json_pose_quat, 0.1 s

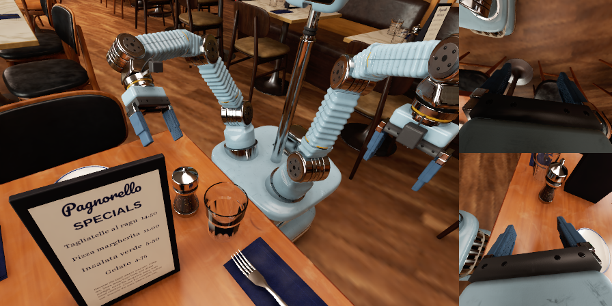R 533 70 77, 1 80 -60, 90 25 35, 84. L 202 452 116, 0 0 -100, 0 100 0, 94. Camera 726 535 454, -50 -57 -65, -79 60 8
{"right": {"position": [0.533, 0.070, 0.077], "rotation": [0.233, -0.481, -0.755, -0.379], "gripper": 0.084}, "left": {"position": [0.202, 0.452, 0.116], "rotation": [0.001, 0.000, -1.000, 0.000], "gripper": 0.094}}

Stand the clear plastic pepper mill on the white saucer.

{"right": {"position": [0.547, 0.104, 0.082], "rotation": [0.317, -0.533, -0.663, -0.419]}, "left": {"position": [0.203, 0.451, 0.116]}}
